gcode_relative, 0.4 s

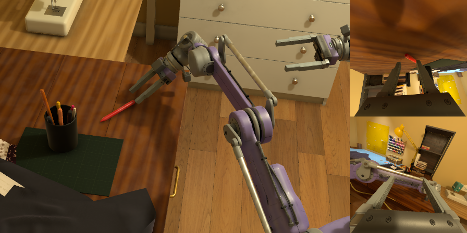R 356 -136 306, 47 88 -7, 87 -45 20, 80. L 697 113 39, 21 74 -63, -96 27 0, 42. Camera -402 918 1225, 55 -49 -68, -62 -78 6

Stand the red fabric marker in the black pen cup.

T2 G91 G1 X1.1 Y3.2 Z-4.9 A0.2 B0.1 C-0.1 S42.4
